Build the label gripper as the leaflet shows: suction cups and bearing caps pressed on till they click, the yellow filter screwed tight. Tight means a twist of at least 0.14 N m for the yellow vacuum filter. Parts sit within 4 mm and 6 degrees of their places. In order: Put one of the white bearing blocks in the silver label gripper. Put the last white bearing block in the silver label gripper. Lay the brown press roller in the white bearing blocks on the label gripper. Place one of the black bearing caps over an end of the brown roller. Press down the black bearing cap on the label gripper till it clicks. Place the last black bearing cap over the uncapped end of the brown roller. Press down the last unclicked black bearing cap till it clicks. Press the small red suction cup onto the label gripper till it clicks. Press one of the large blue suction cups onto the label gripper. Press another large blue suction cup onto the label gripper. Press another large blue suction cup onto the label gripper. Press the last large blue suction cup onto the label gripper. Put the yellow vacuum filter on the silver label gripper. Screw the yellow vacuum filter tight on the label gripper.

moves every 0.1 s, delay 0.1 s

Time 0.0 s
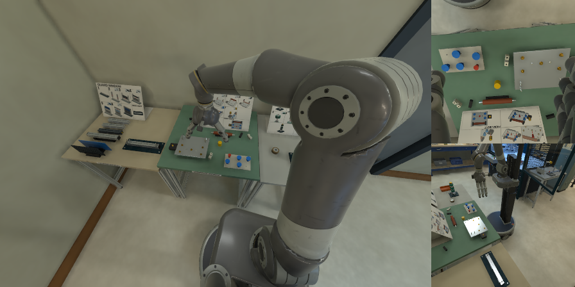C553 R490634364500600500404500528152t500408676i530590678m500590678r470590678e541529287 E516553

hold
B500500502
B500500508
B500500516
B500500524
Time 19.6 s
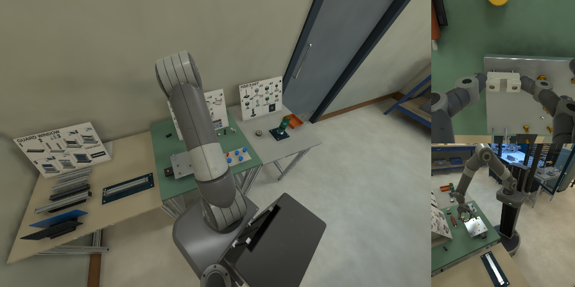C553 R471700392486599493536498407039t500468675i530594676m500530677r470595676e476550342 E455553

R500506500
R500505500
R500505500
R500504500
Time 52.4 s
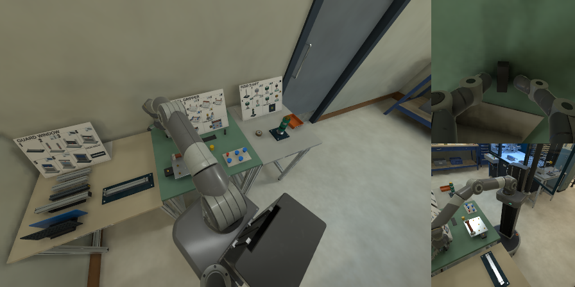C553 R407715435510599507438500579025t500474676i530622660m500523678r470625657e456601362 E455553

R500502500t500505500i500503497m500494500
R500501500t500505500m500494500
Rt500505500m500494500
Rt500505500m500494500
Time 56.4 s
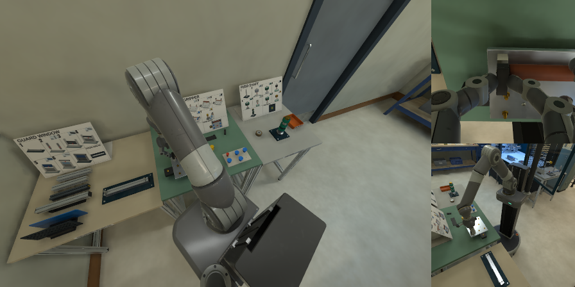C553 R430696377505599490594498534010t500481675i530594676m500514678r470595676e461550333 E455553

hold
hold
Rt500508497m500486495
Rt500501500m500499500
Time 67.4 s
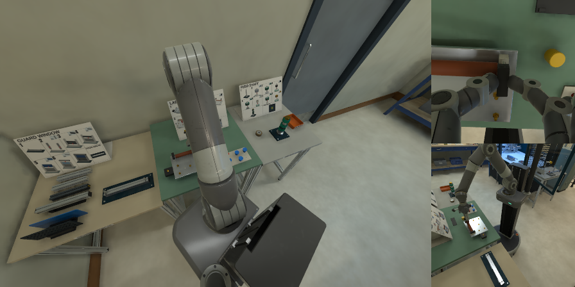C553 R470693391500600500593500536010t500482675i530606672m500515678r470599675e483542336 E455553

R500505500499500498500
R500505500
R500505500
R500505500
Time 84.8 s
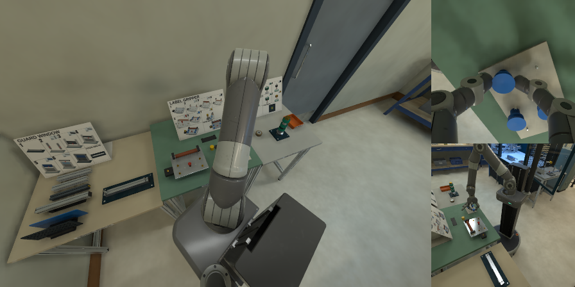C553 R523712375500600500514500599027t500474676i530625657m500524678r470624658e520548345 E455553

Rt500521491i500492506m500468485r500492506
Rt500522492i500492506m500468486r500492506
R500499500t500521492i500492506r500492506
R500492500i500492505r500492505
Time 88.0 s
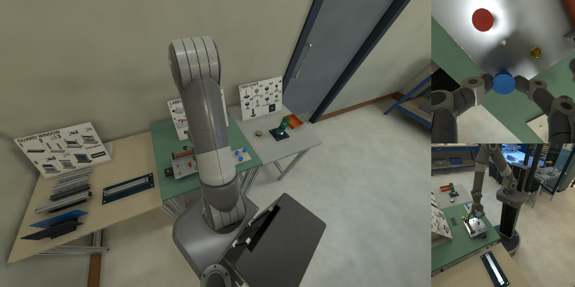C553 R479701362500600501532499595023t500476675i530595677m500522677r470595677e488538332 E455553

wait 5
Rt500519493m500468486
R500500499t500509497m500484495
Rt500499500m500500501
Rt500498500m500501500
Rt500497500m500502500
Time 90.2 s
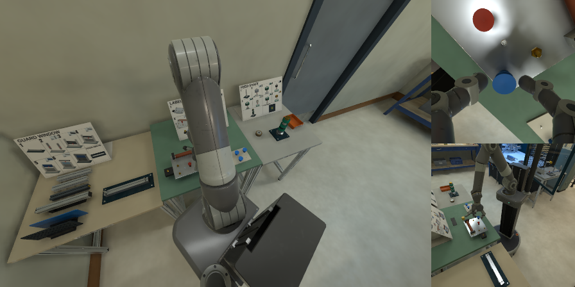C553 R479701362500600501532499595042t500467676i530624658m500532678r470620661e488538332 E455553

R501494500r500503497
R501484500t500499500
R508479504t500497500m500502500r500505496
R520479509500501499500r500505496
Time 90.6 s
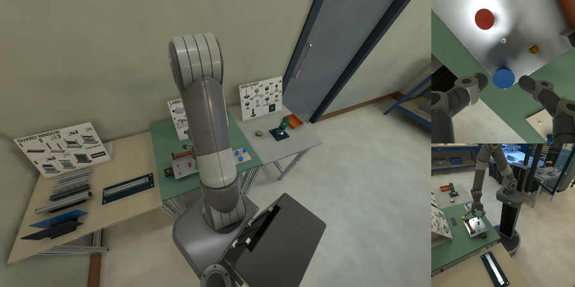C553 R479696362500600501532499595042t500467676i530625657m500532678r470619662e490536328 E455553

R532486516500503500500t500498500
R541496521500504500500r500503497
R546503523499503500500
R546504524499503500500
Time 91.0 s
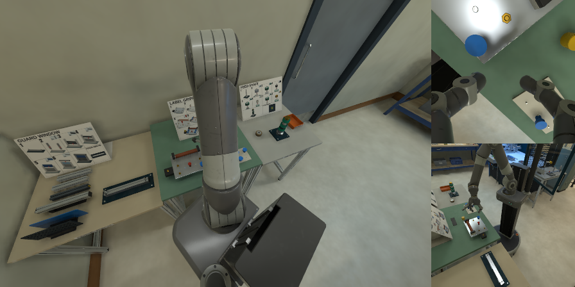C553 R497692371500600500536500593046t500464676i530625657m500534678r470624657e501534328 E455553

R546503523500504500500
R546503523500504500500
R546503523500503499500
R546504523500503499500
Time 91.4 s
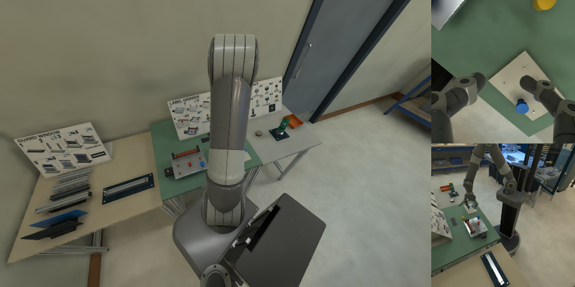C553 R515693380500600500541501591046t500464676i530625657m500534678r470625657e509537333 E455553

R545504522501504500500
R543503521501504500500
R533505516
R519510510500501499500
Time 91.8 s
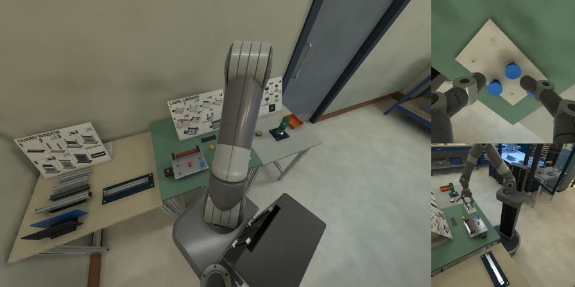C553 R535696390499600500546501589046t500464676i530625657m500534678r470625657e520543339 E455553

R508510505
hold
hold
hold
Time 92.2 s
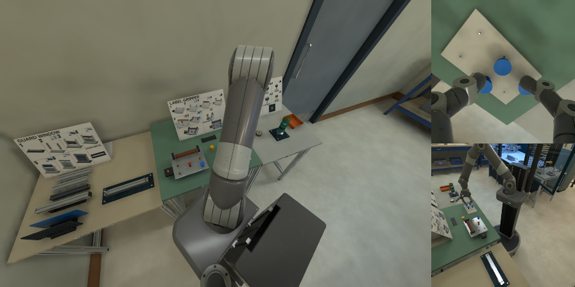C553 R538698391500600500546500589046t500464676i530625657m500534678r470625657e522545342 E455553

hold
R500507500
R500515499
R500521500
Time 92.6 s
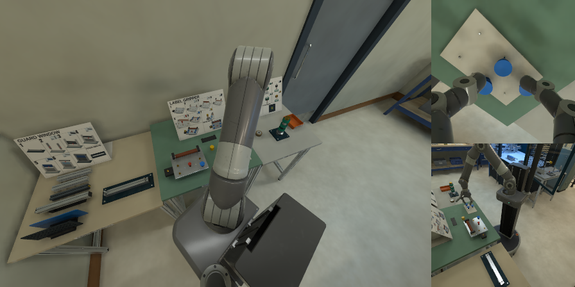C553 R538700391500600500546500589046t500464676i530625657m500534678r470625657e522546342 E455553

R500523500
R500521499
R499516500t500504500m500495500
R499509500t500512500m500487500
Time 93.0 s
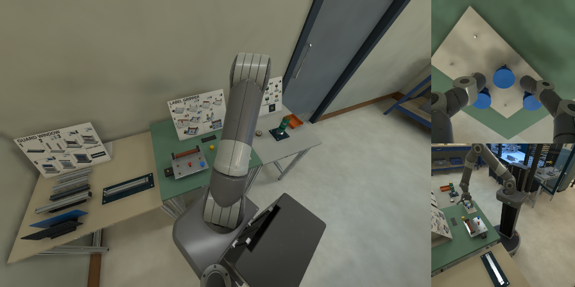C553 R538711391500600499546500589045t500465676i530625657m500533678r470625657e524553349 E455553

R500504500t500512500
R500502500t500508500m500497500
Rt500506498i500498502m500490496r500498502
Rt500513495i500493506m500476490r500493506
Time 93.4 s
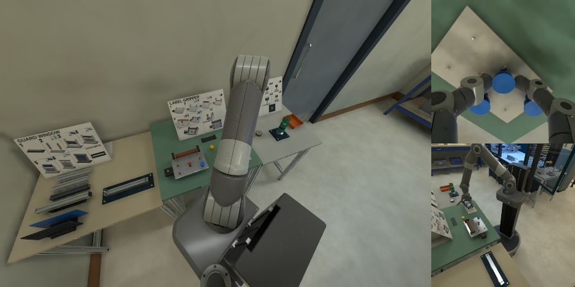C553 R538712391500600500546500589026t500475676i530625657m500524678r470625657e524554350 E455553

Rt500520491m500465484r500493506
Rt500520491i500492506r500492506
Rt500521491i500492506m500467485r500492506
R500499500i500492506r500492506
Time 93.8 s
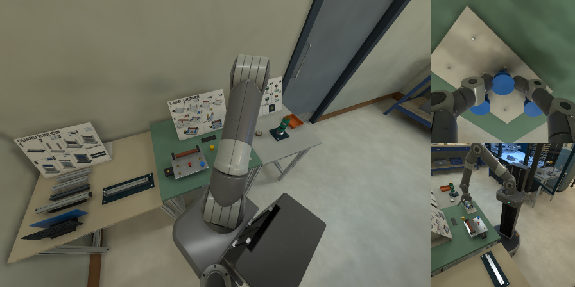C553 R538712391500600500546500589023t500476675i530615665m500522677r470615665e524554350 E455553

R500491500i500492505r500492505
R498482499i500492505r500492505
R484479496i500492505r500492505
R468481492500501500500i500492505r500492505
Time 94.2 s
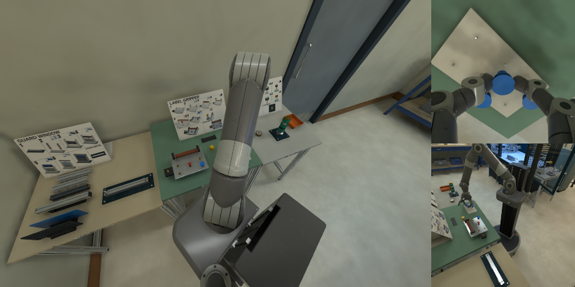C553 R536707390500600500546500589023t500476675i530606671m500522677r470606670e523551348 E455553

R457486490i500493504r500492504e477485488
R453490488e475488489
R452492487e471489490
R450491488r500497501
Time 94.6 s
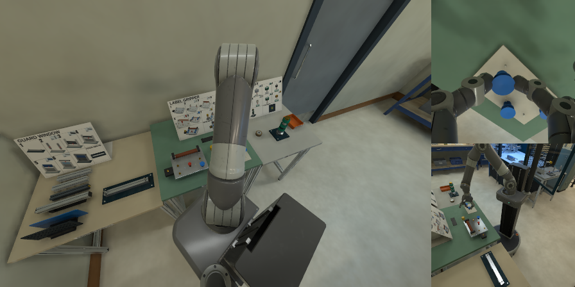C553 R515700385501600500547499588022t500476675i530599675m500522677r470597675e509543341 E455553

R450491488500501501500
R451492488
R452492488
R451491489499500500500
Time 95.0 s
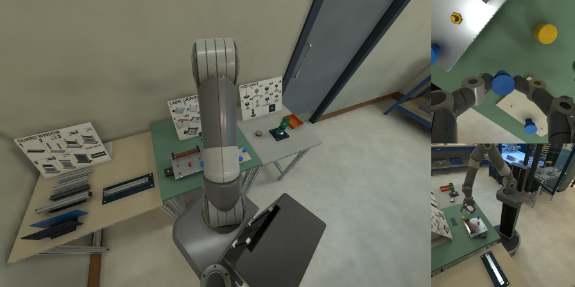C553 R495697381500600501548499588022t500476675i530599675m500521677r470595676e499540337 E455553

R453492489
R458494490
R471501492500501501500
R484507496
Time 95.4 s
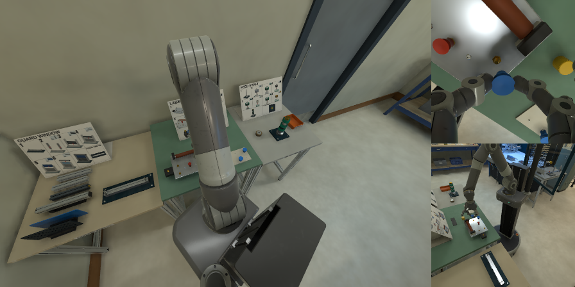C553 R476694376500600500548500588022t500476675i530599675m500521677r470595676e488538331 E455553

R494506499
R499502500
hold
hold
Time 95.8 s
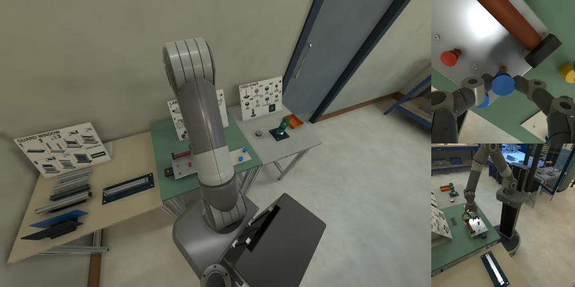C553 R473696375500600500549500587022t500476675i530599675m500521677r470595676e485539332 E455553

R500500500
R500502500502500498500
R499504499504500496500
R498505499505500496500
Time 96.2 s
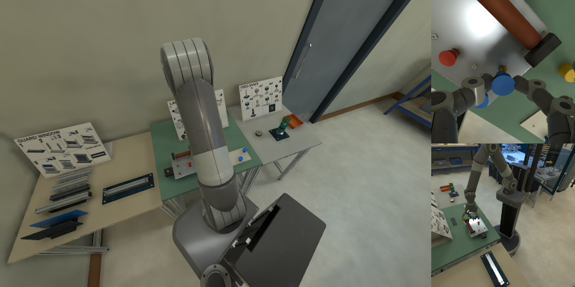C553 R473697375502600502549497587022t500476675i530599675m500521677r470595676e484539332 E455553

R499505500504500497500
R501505500
R501505499
R500505500
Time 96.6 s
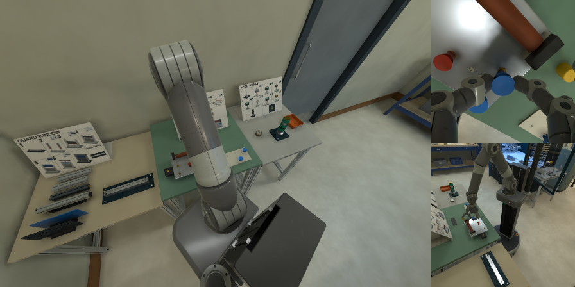C553 R473699375505600506549492587022t500476675i530599675m500521677r470595676e478540331 E455553

R499505499
R499505499
R500505499
R500505499
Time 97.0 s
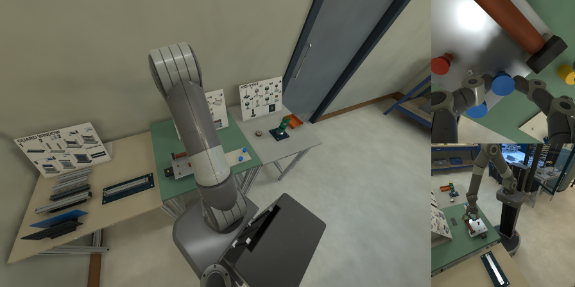C553 R473701375505600507549492587022t500476675i530599675m500521677r470595676e477541332 E455553

R500505499
R500504498500500500500
R500500500
R500500499
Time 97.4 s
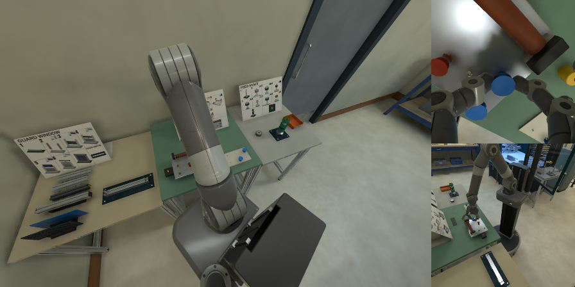C553 R473702376505600507549491587022t500476675i530599675m500521677r470595676e477542333 E455553

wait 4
Rt500515494i500499500m500477491
Rt500504499i500499500m500493498
Rt500499500i500501500m500501500
Rt500498500i500501500m500502500
R500500499t500497500m500502500
Rt500495500i500501499m500503500r500502499
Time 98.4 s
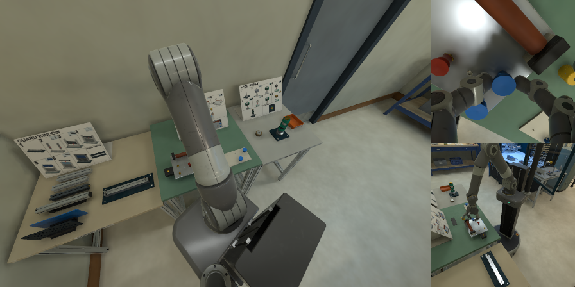C553 R473702375505600507549492587028t500473675i530599675m500525677r470595676e477542332 E455553

Rt500494500i500513492m500507500r500515492
Ri500516490r500517491
Rt500496501i500516489m500504501r500516490
Ri500514490r500515489
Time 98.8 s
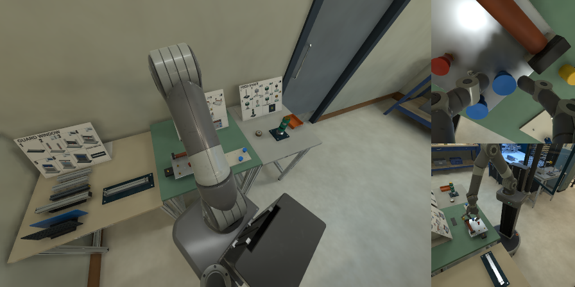C553 R473702375505600507549492587039t500468675i530611667m500531677r470609669e477542333 E455553

Ri500510492r500512490
Ri500507494r500509493
hold
hold
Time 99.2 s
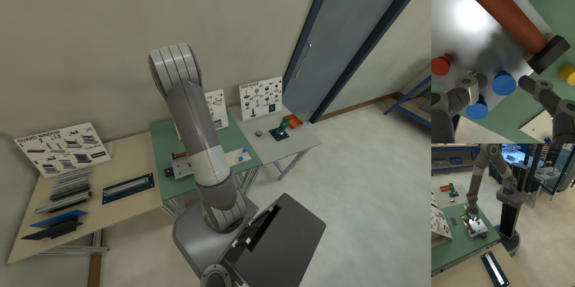C553 R473702375505600507549492587042t500466676i530624657m500531678r470624657e477542333 E455553

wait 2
R500498500
R500489500
R504480500500499500500t500498500m500502500
R518478500500495500500
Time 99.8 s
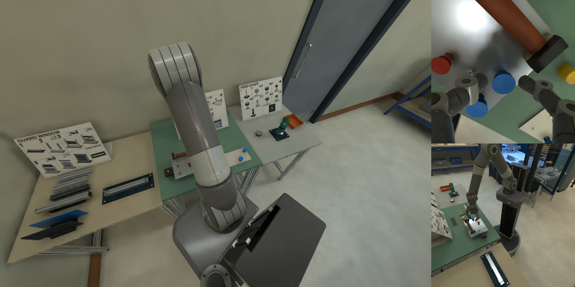C553 R473700375505600507549492587042t500466676i530624657m500531678r470624657e478541331 E455553

R533482501499490500500
R545491503498487501500e531493501
R552500504497485501500e528498507
R552503503498484500500e526501509
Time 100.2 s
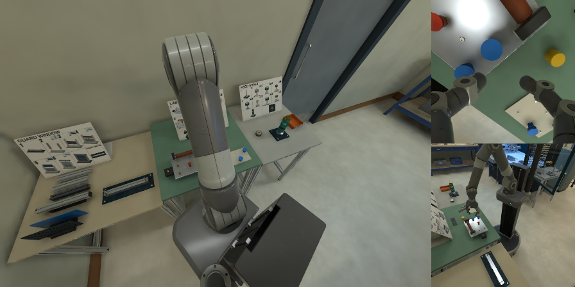C553 R489693376503600506534493594045t500465676i530624657m500533678r470624657e492535328 E455553

R552503503498485500500e528502509
R552502503498485500500e532502509
R552503503498484500500e536503507
R553503503498484500500e537504506
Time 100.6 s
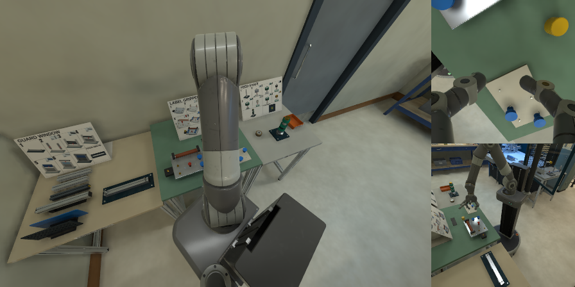C553 R512694377502600503510496599045t500465676i530624657m500533678r470624657e507536332 E455553

R553503502498485500500e536505505
R552502503499485501500e535506504
R549503502499486501500e532507503
R535507501499490500500e524509505
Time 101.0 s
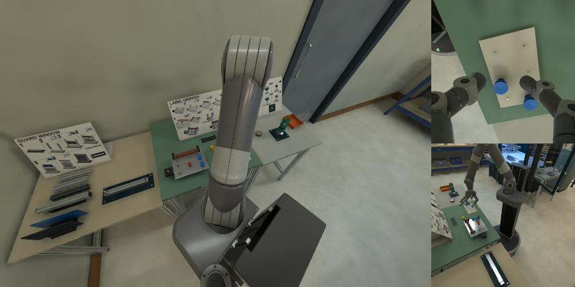C553 R535695378499600501486499599045t500465676i530624657m500533678r470624657e522539333 E455553

R519511501499494499500e515509508
R507508501e506506506
R502502501e501502502
Re499500500
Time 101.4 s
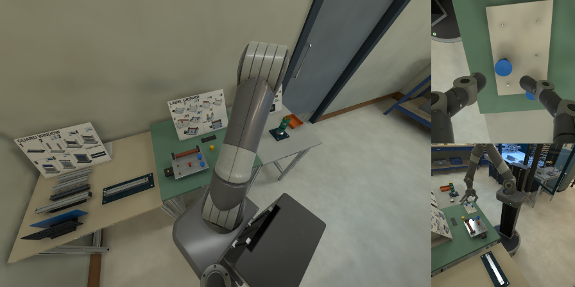C553 R543698378500600500478500598045t500465676i530624657m500533678r470624657e527542335 E455553

hold
R500501500
R500507500
R500514500
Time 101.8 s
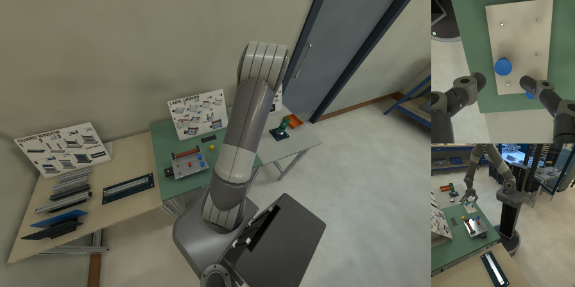C553 R543698378500600500479500598045t500465676i530624657m500533678r470624657e527542336 E455553

R500520500
R500523500
R500521499
R500516500t500504500m500496500
